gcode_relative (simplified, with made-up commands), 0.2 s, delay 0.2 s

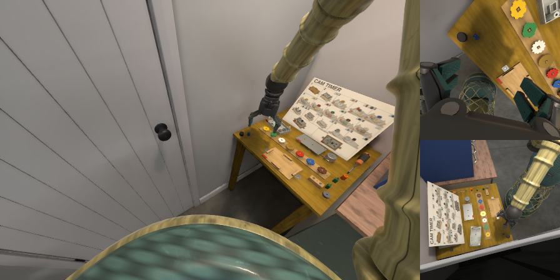R 725 -156 937, -8 0 -100, -27 -96 2, 112. Camera 130 14 1413, 69 12 -72, 17 -98 0

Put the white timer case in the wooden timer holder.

G91 G1 X20.9 Y-24.4 Z8.9 A-0.2 B-1.4 C-0.5 S111.9
